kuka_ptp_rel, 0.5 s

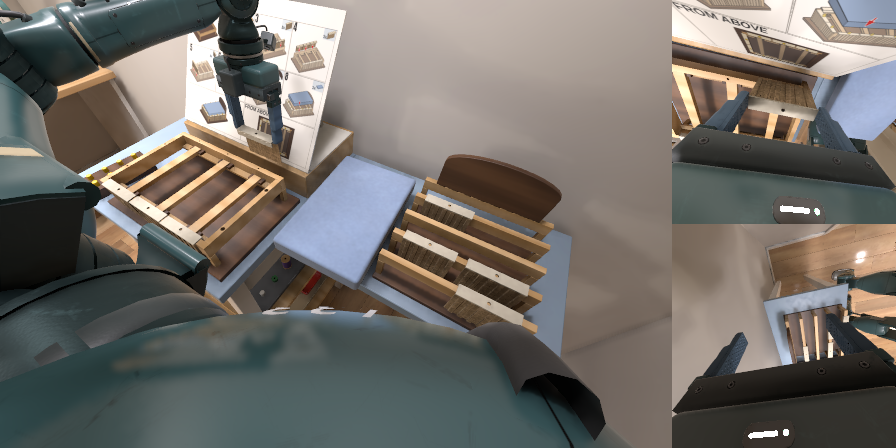R joints 134 26 -130 58 131 -97 -69, 548 -257 350, 0 0 -100, -100 0 0, 110. L joints 102 73 -95 95 97 -101 21, 421 424 169, -9 -1 -100, -2 -100 1, 93. Torso joints 365. Base. Head 31 52. Camera 94 40 467, 53 32 -78, 52 -85 0

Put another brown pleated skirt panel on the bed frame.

R: PTP_REL {A1 0.01, A2 -0.03, A3 0.01, A4 -0.05, A5 0.01, A6 -0.04, A7 0.00}
L: PTP_REL {A1 -6.71, A2 2.10, A3 -1.86, A4 1.95, A5 -3.17, A6 8.36, A7 -0.14}
L: GRIP(83.1)
